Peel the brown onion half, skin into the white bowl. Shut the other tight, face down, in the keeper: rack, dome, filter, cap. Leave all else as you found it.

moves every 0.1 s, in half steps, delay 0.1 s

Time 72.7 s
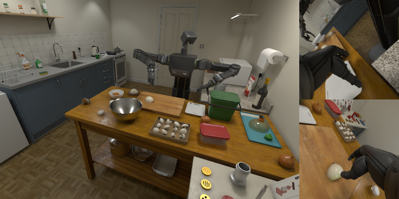C528 R509628573500600500507500400025t513513605i512565605m505536562r491534555l482532550e469573661 L634647571499600500588500453080t513509604i518412605m503411605r489411602l477416588e712593601

hold
hold
hold
hold
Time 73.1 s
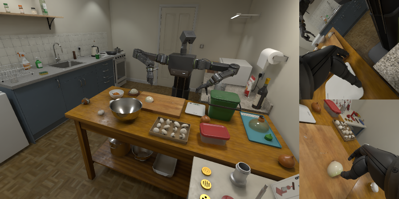C528 R508628574500600500507500400025t513513605i512565605m505536562r491534555l482532550e468573662 L633647571500600500588500453080t513510604i518412605m503411605r489411602l477416588e711593601

hold
hold
hold
hold
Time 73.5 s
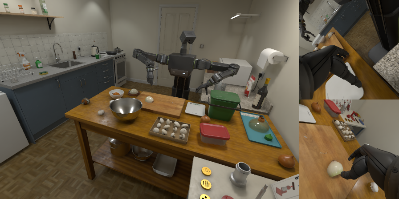C528 R507628575500600499507499400025t513513605i512565605m505536562r491534555l482532550e468573663 L632646572500600499588500453080t513509604i518412605m503411605r489411602l477416588e711593601

hold
hold
hold
hold
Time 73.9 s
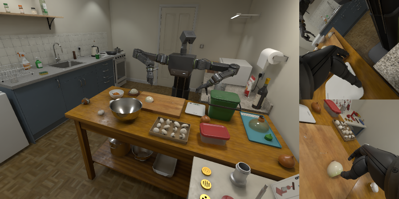C528 R508628574500600500507500400025t513513605i512565605m505536562r491534555l482532550e468573662 L632646571500600500588500453080t513509604i518412605m503411605r489411602l477416588e711593601

hold
B500499499
B500497496
B499495493
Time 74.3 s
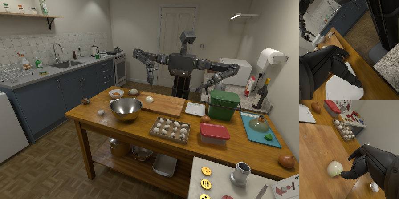C528 R507628574500600500507500400025t513513605i512565605m505536562r491534555l482532550e468573663 L632646571500600500588500452080t513510604i518412605m503411605r489411602l477416588e711593601

B499494493
Lt500499500i500503501m500502500r500502500l499502501 B500500500
L500490500500496500500t500495501i500506501m500506500r500506500
L504478489500490500500t500497501
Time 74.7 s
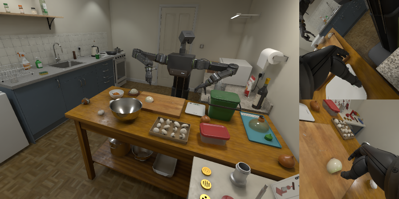C528 R504628577501600499506499400025t513513605i512565605m505536562r491534555l482532550e467573665 L629646572500600499588500452080t513509604i518413605m503412605r489412602l477418589e709593600

L509456475500478500500t500496501m500501500r500505500
L504428470500468500500t500490502i500502501m500501501
L505404455500456500500t500497500i500501500m500502500
L514388441500446500500t500495501i500503500m500503500
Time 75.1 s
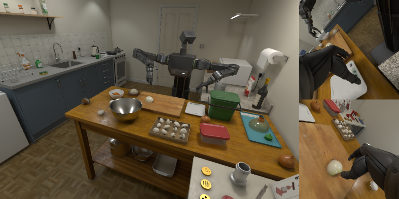C528 R506628576500600500506500400025t513513605i512565605m505536562r491534555l482532550e467573664 L631638568500600500593500463071t513501606i518418606m503416605r489418602l477420590e710593602

L527384423500438500500t500490501i500507500m500505500
L540388410500434500500t500502499i500499499m500501500
L551396401500434500500t500505498i500496499m500499500r500499500e500482489
Re500498500 L562406397500434500500t500508498i500495499m500498500r500500501e498472489
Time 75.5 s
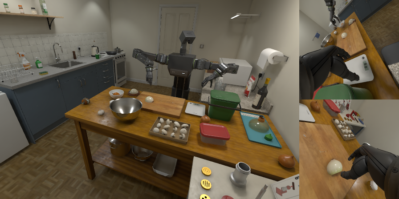C528 R506628576500600499506499400025t513513605i512565605m505536562r491534555l482532550e467573664 L636620555500600500600500497063t513497606i518422606m503420605r489418602l477419589e710592602

Re500498500 L570420391498434499500i500498500m500499500r500500501e496466488
L578434387498434499500t500501500r500501500e493472483
L585448384498434499500
L592458382498432499500
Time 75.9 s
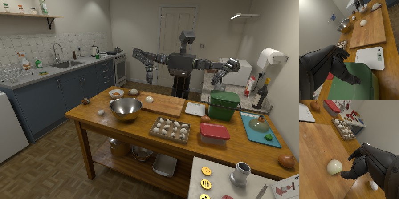C528 R506628576500600499506499400025t513513605i512565605m505536562r491534555l482532550e467573664 L647607536500600500594500534072t513503604i518418605m503418605r489418602l477419589e709587600

L597472381498432499500r500499500
L600482383498432499500
L602494385498434499500
L605504386498434499500
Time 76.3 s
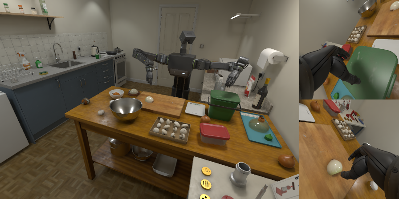C528 R506628576500600499506499400025t513513605i512565605m505536562r491534555l482532550e467573664 L663602516499600500574500567072t513503604i518418605m503418605r489418602l477419589e708586595

L607516389499434497500
L610526392499432497500
L610538398499432497500
L610550405497432497500
